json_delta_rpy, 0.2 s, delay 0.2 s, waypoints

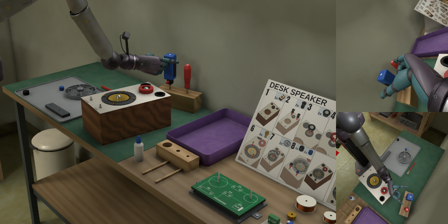R 772 -185 218, 94 26 -21, 26 -96 -4, 71, tips 15 -12 123, 15 104 124, 6 43 76, -10 40 66, -22 39 59. Base. Camera -424 -1495 821, 62 66 -43, 73 -68 1

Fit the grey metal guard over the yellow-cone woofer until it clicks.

{"arm": {"position": {"x": -15.2, "y": 27.7, "z": -10.0}, "grip": 0.54, "thumb": {"thumb_x": 0.1, "thumb_y": 13.8, "thumb_z": 1.2}, "index": {"index_x": 0.0, "index_y": -13.6, "index_z": 1.5}, "middle": {"middle_x": -0.1, "middle_y": 0.2, "middle_z": -2.6}, "ring": {"ring_x": -0.1, "ring_y": 0.2, "ring_z": 0.0}, "little": {"little_x": 0.3, "little_y": 0.0, "little_z": -0.4}}, "base": {"forward": -0.1, "left": -0.1, "turn_left": 0.0}}
